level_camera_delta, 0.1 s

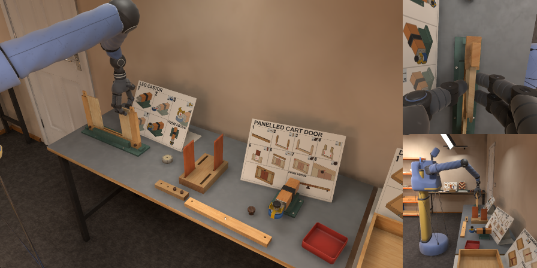R -411 869 1574, 1 100 -6, -55 -5 -83, 9, tips 0 -16 176, 15 16 178, -15 16 178. Base. Camera 1101, -1 54 84, 100 2 0

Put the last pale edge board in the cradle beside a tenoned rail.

R499488500500500500516t500489500i500509500m500510500 B500500500
